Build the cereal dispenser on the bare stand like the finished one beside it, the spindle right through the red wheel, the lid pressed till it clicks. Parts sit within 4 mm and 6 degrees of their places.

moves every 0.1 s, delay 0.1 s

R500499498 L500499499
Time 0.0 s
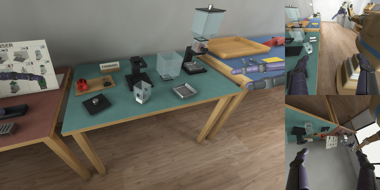C542 R559535313414544527457469415126t500426646i500574647e642540258 L425547313593535509513490401126t500575646i500426647e362535250

R500497498 L500496499
R500490498e499492501 L501489498e502496506
R501481498e499484502 L501481498e503491509
R501475498e497482507 L501475498e505487512
R500477499e497483508 L500477499e505486511
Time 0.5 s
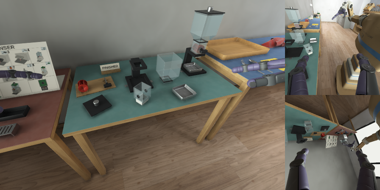C542 R559534313414544527457469415126t500426646i500574647e642541259 L425545313593535509513490401126t500575646i500426647e363537252

R500485500e499486503 L501485499e502487507
R500484499e499485501 L501484499e502485504
R500483498e499484501 L501483498e502484503
R500482498e499484502 L501483498e502483502
R500482499e499483502 L500481499e502480502
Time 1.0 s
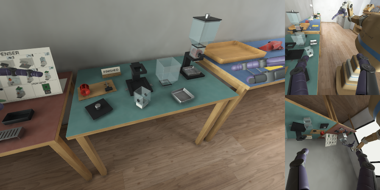C542 R559533315414544526457468415126t500426646i500574647e641541261 L425545314593535509513489401126t500575646i500426647e364538256

R500482499e499483501 L500481499e501480502
R501485499e500484499 L501484499e501482501
R501491499e501488496 Le500488499
R500497498
hold
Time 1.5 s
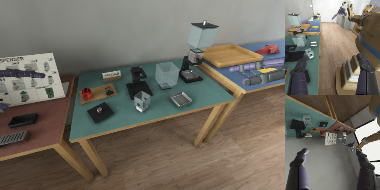C542 R558535316414544526457468415126t500426646i500574647e642540261 L425547315593535508513489401126t500575646i500426647e364538256

hold
hold
hold
B503498499
B508493498
B515488496
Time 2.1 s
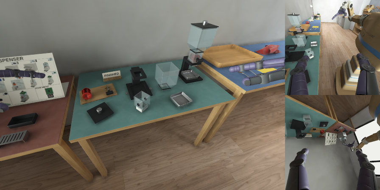C542 R558535316414544527457469415126t500426646i500574647e642540261 L425547316593535509513490401126t500575646i500426647e364537256

R503500501 B523483495
B529478493
B535473491
B539470490
L501498498 B543467489
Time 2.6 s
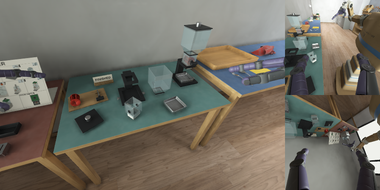C542 R559535316414544527457469415126t500426646i500574647e640540260 L425547316593535509513489401126t500575646i500426647e363537254

B544465489
B547463488
B547463488
B545465489
B544466489
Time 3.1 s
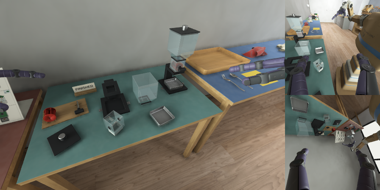C542 R558535316414544526457468415126t500426646i500574647e641540261 L425546315593535508513489401126t500575646i500426647e364537256

B541468490
B537472491
B531476492
B524481494
B518486496
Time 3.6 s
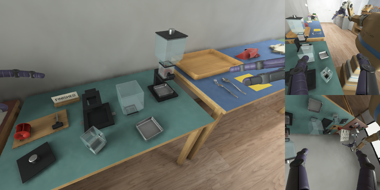C542 R558535315414544526458468415126t500426646i500574647e641540260 L425546315593535508513489401126t500575646i500426647e363537255

B511492497
hold
hold
hold
hold
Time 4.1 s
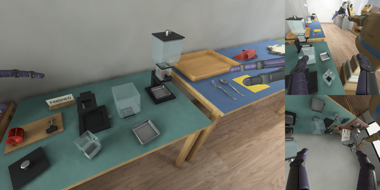C542 R558535315414544526458469415126t500426646i500574647e642540261 L425546315593535509513490401126t500575646i500426647e364537256

hold
hold
hold
R511499498500503500500 L500498499503503502500t500498500i500503500
R522499499500507500500 L500498500506506503500t500488500i500512500
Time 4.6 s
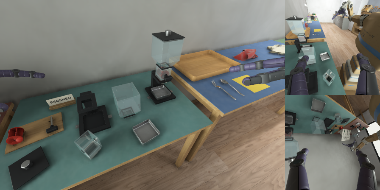C542 R559535316414544527457468415126t500426646i500574647e642540261 L425547315593535508513490401126t500575646i500426647e364537256

R527499500500509500500 L501498501508507504500t500488500i500512500
R527499499500508499500 L501500503508507505500t500489500i500511500
R528499498501508500500 L499500504508507505500t500500501i500504501
R534499500501511500500 L499502506510509505500t500505500i500501500
R541499501500514500500 L499504508511511506500t500501499i500501499
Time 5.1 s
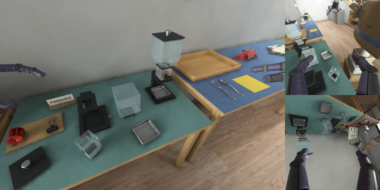C542 R574535317420545540444469423126t500426646i500574647e644526237 L424547318591542501499505400106t500563647i500440647e367527261

R547499501500515500500 L498505509513512508500t500497499i500501499e521462516
R549499501500515499500 L498506510514511508500t500494500e521466512
R546499500500515499500 L497508509513511508500t500489501i500515501
R541499500500514499500 L497509509513512508500t500499500i500500501
R531499500500511499500 L498510508513512508500t500501500i500498500
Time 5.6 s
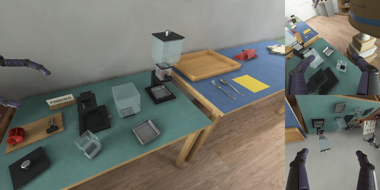C542 R598535318434545560426469441126t500426646i500574647e640521220 L423551323584554494476527407093t500556647i500447647e377511269

R522499500500507499500 L498510508513512508500t500504499
R511499500500504499500 L498511507513512507500
R504498499 L499511506514512507500
L500512505514511507500
L501512504513511507500
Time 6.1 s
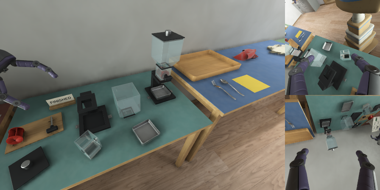C542 R607535319440546566420470448126t500426646i500574647e639520216 L422557327574567490451543424102t500560646i500441647e384505273

L502513503513512508500
R499499499 L502513502513512508500
L502513500514511507500e497504500
L502514499514511507500e495508501
L503515498513512507500e494507499
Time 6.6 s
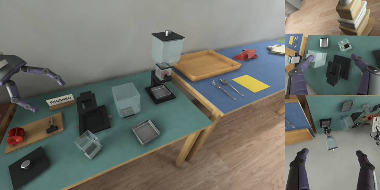C542 R607535319440546566420470448126t500426646i500574647e638520216 L423565329562578493431551449102t500560646i500441647e385504274

L504515497513512507500e493507497
L505515496513512507500e491508495
L505515495514512507500
L505515494514512507500
L506517492513512508500
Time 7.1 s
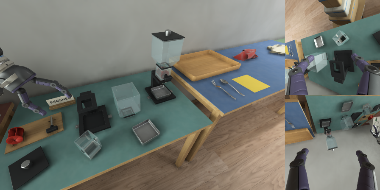C542 R607535319440546566420470448126t500426646i500574647e638520216 L425574328550587501415549479102t500560646i500441647e380508271

L507517491513512507500
L508517491513512507500
L507518490514512507500
L508519489514512507500
L508519488513512507500
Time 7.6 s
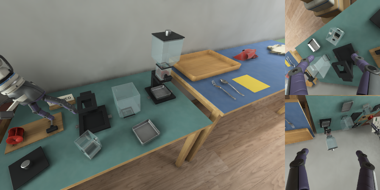C542 R607535319440546566420470448126t500426646i500574647e639520216 L430585324538591514408536513102t500560646i500441647e374512266

L509520487513512507500
L510520487513512507500
L509520487513512507500
L510521487514512507500
L510522487514512507500
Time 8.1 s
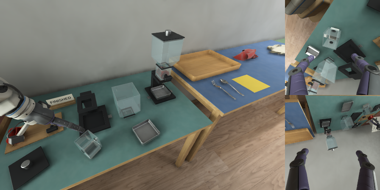C542 R607535319440546566420470448126t500426646i500574647e638520216 L434596319531591527409519537102t500560646i500441647e373515266

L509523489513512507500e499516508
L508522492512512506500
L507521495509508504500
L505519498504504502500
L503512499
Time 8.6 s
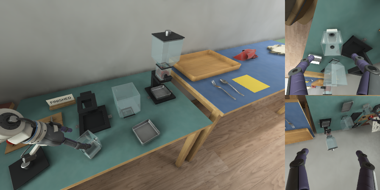C542 R607535319440546566420470448126t500426646i500574647e639520216 L439608315527588540417501556102t500560646i500441647e373523270

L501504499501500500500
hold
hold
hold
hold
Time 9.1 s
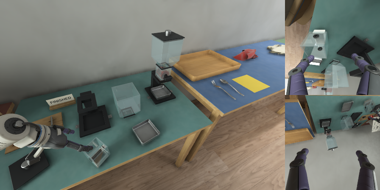C542 R607535319440546566420470448126t500426646i500574647e638520216 L440610315527587540417500556102t500560646i500441647e373525272

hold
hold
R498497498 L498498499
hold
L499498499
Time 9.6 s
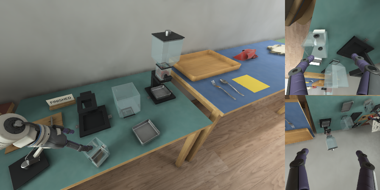C542 R606535319440546566420470448126t500426646i500574647e638520216 L440610315527587540417500556102t500560646i500441647e373525271

hold
hold
L497492506498500501500
L497485512497500502500
L507484506494501504500
L519489494492501506500
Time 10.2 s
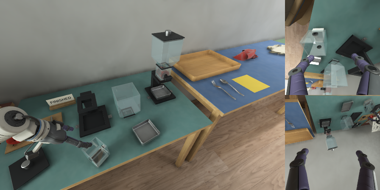C542 R606535319440546566420470448126t500426646i500574647e639520216 L439607318526588538417500556102t500560646i500441647e374522272

L526498481493501506500
L525507473495501504500e531488524
L517511477497501502500
L509511486
L504507493
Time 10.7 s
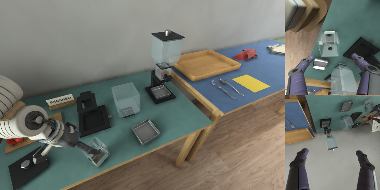C542 R606535319440546566420470448126t500426646i500574647e638520216 L450608309519594528418500558102t500560646i500441647e390515285

hold
hold
hold
hold
L500508501t500486500i500511500
L500516503
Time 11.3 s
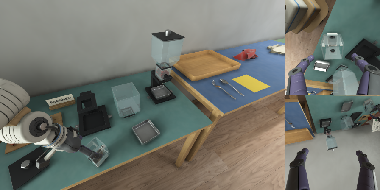C542 R606534319440546566420470448126t500426646i500574647e638520216 L451611308520594528418500558097t500557646i500443647e391517287

L501520503i500511500
L502520503t500496500i500511500
L502517502t500498500i500512500
L501513501t500497500i500505500
L500506500t500494500i500500499
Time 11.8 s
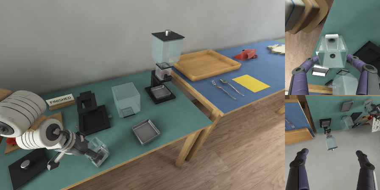C542 R606534319440546566420470448126t500426646i500574647e638520216 L452620310520594528419500558070t500545646i500459647e392524290

Lt500502500i500501500
Lt500498500i500512499
L499499499t500491499i500524496
L499497499t500484498i500529494
L498487500t500483498i500525494
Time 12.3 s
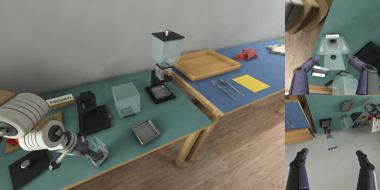C542 R606534319440546566420470448126t500426646i500574647e638520216 L452621310520594528419500558065t500545646i500463646e392526290

L498474502500499500500t500479497i500527493
L496463509500492500500e501469492
L493456517500486500500e504464490
L490455524500483500500e503467488
L487456529500481500500e504472488
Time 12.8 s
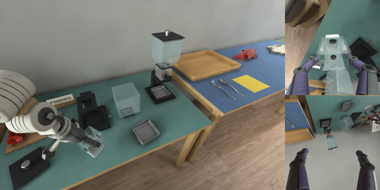C542 R606535319440546566420470448126t500426646i500574647e638520216 L450605316516594530411500546064t500544646i500463646e392515287

L486459532500481500500e506477491
L485461535500482500500
L485464536500482500500
L485469536500482501500
L485472536501481501500
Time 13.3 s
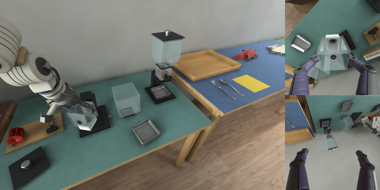C542 R606535319440546566420470448126t500426646i500574647e638520216 L442583336504594533401500511064t500544646i500463646e397502283

L484475536501481500500
L485480535501482500500
L485485534501482501500
L487493530501482501500
L489500527501483500500e527505513
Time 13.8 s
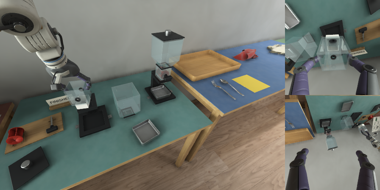C542 R606535319440546566420470448126t500426646i500574647e638520215 L434575355492594532403500476064t500544646i500463646e409501288

L491508520501486500500
L493513513501488501500
L495515506501493501500
L497514502
L498507500
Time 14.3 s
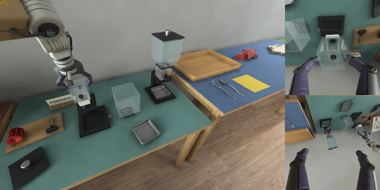C542 R606535319440546566420470448126t500426646i500574647e638520215 L431581362486594531408499460064t500544646i500463646e416505292

hold
hold
hold
hold
L502501498500500501500
L504504498499500502500
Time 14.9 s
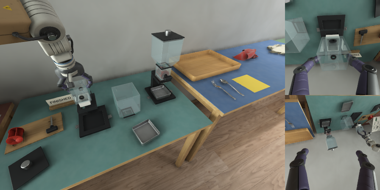C542 R606535319440546566420470448126t500426646i500574647e638520215 L431582362485594531408499460064t500544646i500463646e416506293

L503507499
L500509499
L499512498
L499514498
L499514499
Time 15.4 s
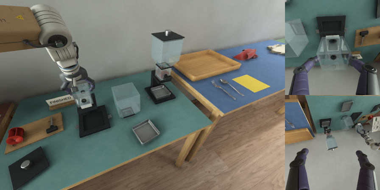C542 R606535319440546566420470448126t500426646i500574647e638520215 L432588362484594530408497460064t500544646i500463646e417508295

L499512499
L499506498
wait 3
Lt500490499i500514498
L499499499t500501500i500501500
Lt500502500i500498500
L499498498t500504500i500496500
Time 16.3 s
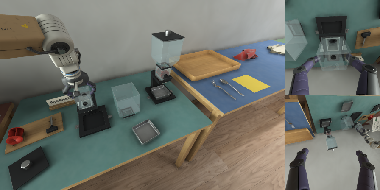C542 R606535319440546566420470448126t500426646i500574647e638520215 L432592362484594530408497460066t500546646i500462646e416511296

L500492497t500509500i500487500
L501485496i500487500
L501479495t500502500i500491500
L501477494i500497500
L501481495t500497500
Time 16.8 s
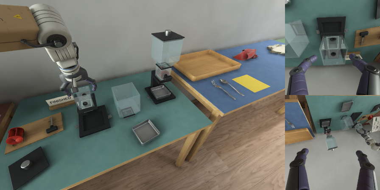C542 R606535319440546566420470448126t500426646i500574647e638520215 L433584360484594530408498460086t500552646i500450646e416507294

L500486496
L500492498
hold
hold
hold
hold
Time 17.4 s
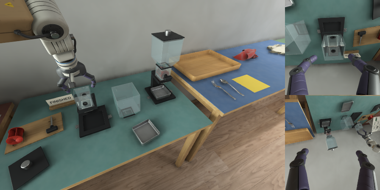C542 R606535319440546566420470448126t500426646i500574647e638520215 L433581360484594530408497460085t500551646i500450647e417505293

hold
L498499498
hold
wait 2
L491491497501500498500t500489500i500512500
L480485496501499496500
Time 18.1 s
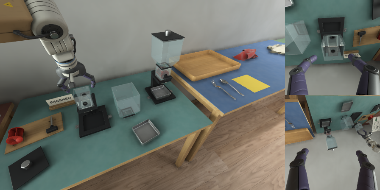C542 R606535319440546566420470448126t500426646i500574647e638520215 L433580359484594530408498460084t500551646i500450647e417505293

L464489495502499494500i500512500e467495486
L451498495502498493500t500495500i500512500e456501482
L445507494502498492500t500493500i500512500e453509482
L445512493502498493500t500489500i500512500e455514481
L448516491503499493500t500488500i500512500
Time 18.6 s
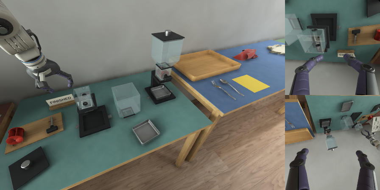C542 R606535319440546566420470448126t500426646i500574647e638520215 L408580357496594534410511457047t500534646i500470647e393506283

L448517489503499494500t500488500i500512500
L448519487502498494500t500488500i500511500
L448521486502498494500t500489500i500505500
L451521485502499494500t500495500i500505500e472527478
L451522483502499494500t500499500i500502500e475528478
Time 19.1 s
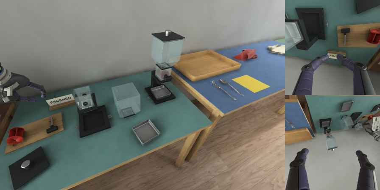C542 R606535319440546566420470448126t500426646i500574647e639520215 L384590351505593537413522456019t500518646i500483647e378515273

L451523481502498494500t500497499i500508498
L452524480502498494500t500499500i500501500
L455525478502498494500t500496499i500506498
L457525477502499495500t500500501i500498501
L458526475502499494500
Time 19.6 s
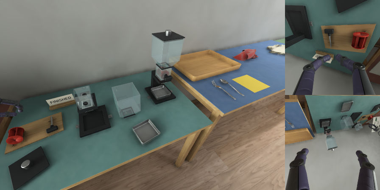C542 R606534319440546566420470448126t500426646i500574647e639520216 L357604340515590541418534455010t500515645i500488646e366529260

L460528474503498494500
L464528475503498494500
L469527477502498494500i500499500
L479523483502498495500
L489518490502499497500
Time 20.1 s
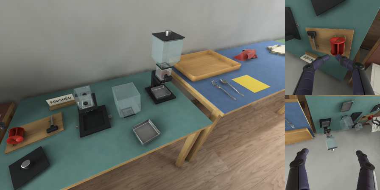C542 R606534319440546566420470448126t500426646i500574647e639520216 L340619328524586545424546454014t500516646i500486647e365540259

L495509496
L499502499500500499500
hold
hold
hold
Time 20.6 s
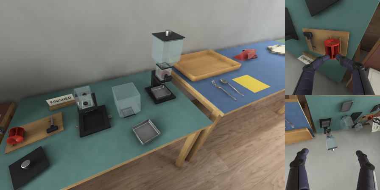C542 R606534319440546566420470448126t500426646i500574647e639520216 L338622327526585545425547454014t500516647i500485647e366543260

hold
hold
L501498500
L502497501
hold
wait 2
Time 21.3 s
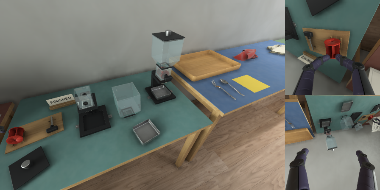C542 R606534319440546566420470448126t500426646i500574647e639520216 L339622328526585545425547454014t500516646i500485647e366542261

L503507503500499501500
L506515507
L506517509
L505513508
L503507503
L501501500
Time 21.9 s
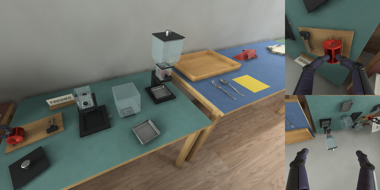C542 R606534319440546566420470448126t500426646i500574647e639520216 L341629331525586545425546453014t500516646i500485647e368547264

L500498499501500500500
hold
hold
Lt500494500i500505500
hold
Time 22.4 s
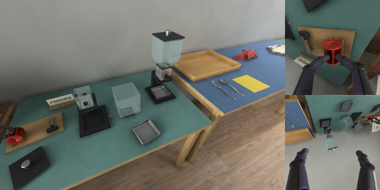C542 R606534319440546566420470448126t500426646i500574647e639520216 L341629332525585546425547454012t500515647i500486647e368548264

Lt500494500i500505500
Lt500494500i500506500
Lt500494500i500505500
Lt500497499
L501497500t500491495i500514493
